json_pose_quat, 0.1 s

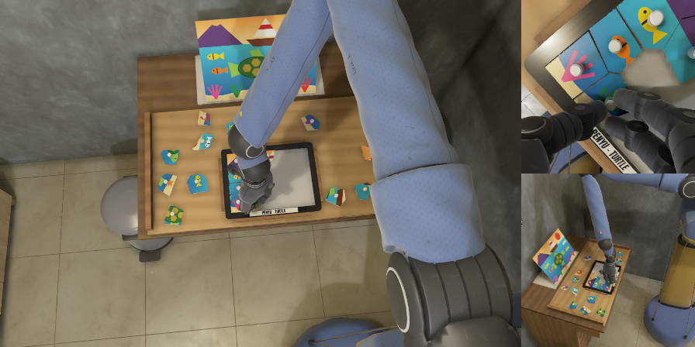R 282 -613 46, 0 1 -100, -69 -72 -1, 0, tips 0 -12 177, 15 14 178, -15 7 177. Base. Camera 322 -210 1348, -5 -35 -94, -99 14 0
{"arm": {"position": [0.282, -0.613, 0.046], "rotation": [0.004, -0.928, 0.373, 0.001], "gripper": 0.000, "thumb": [0.000, -0.012, 0.177], "index": [0.015, 0.014, 0.178], "middle": [-0.015, 0.007, 0.177]}, "base": [0.000, 0.000, 0.000]}

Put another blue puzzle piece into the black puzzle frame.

{"arm": {"position": [0.284, -0.613, 0.045], "thumb": [0.000, -0.009, 0.175], "index": [0.015, 0.009, 0.177]}}
